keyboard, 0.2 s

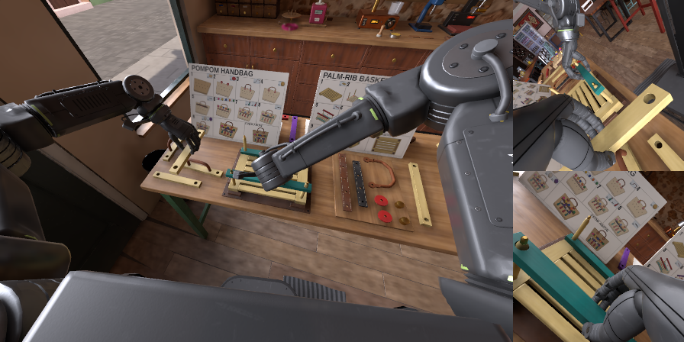R 34 460 311, -1 100 0, 17 0 99, 22, tips 12 21 104, 18 56 106, 3 56 105, -11 56 102, -24 52 91. L -228 417 399, 0 100 0, -96 0 27, 22, tips 13 -22 105, 18 -56 105, 4 -56 106, -10 -56 103, -24 -52 92. Base. Camera 569, 0 80 60, 100 0 0

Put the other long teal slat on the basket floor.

R> f26 x15 L> x15
